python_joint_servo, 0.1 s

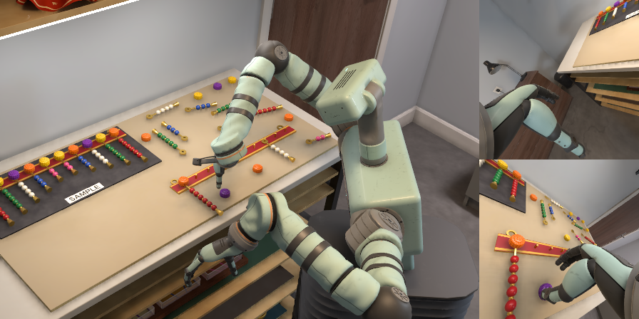R joints 142 36 -113 101 -103 117 -55, 477 -88 68, 1 0 -100, 4 -100 0, 48, tips 13 9 105, 18 69 105, 3 69 105. L joints 137 111 -95 123 116 -98 87, 475 374 181, 0 0 -100, -96 -29 0, 81, tips 13 10 103, 18 -89 104, 3 -90 105. Torso joints 131. Base. Camera 485 1325 1227, -3 -79 -61, -100 -3 9
right.servo_j([2.480, 0.634, -1.972, 1.765, -1.801, 2.046, -0.960])
right.gripper.move(0.048)
right.move_thumb(0.013, 0.009, 0.105)
right.move_index(0.018, 0.069, 0.105)
right.move_middle(0.003, 0.069, 0.105)
left.servo_j([2.390, 1.937, -1.661, 2.148, 2.016, -1.713, 1.515])
left.gripper.move(0.081)
left.move_thumb(0.013, 0.010, 0.103)
left.move_index(0.018, -0.089, 0.104)
left.move_middle(0.003, -0.090, 0.105)
torso.move(0.131)
base.move(0.000, 0.000, 0.000)

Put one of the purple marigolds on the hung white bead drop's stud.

right.servo_j([2.459, 0.625, -1.946, 1.806, -1.780, 2.051, -0.880])
